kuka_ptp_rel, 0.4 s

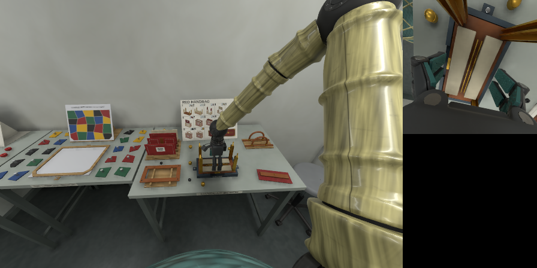R joints 141 22 13 122 -53 -32 -34, 622 -237 61, 0 1 -100, 98 -21 0, 100. Torso joints 605. Base. Camera 135 -23 648, 78 -21 -59, -26 -97 0

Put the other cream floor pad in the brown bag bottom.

PTP_REL {A1 -1.13, A2 -0.61, A3 -0.35, A4 -0.21, A5 -0.47, A6 1.24, A7 0.44}
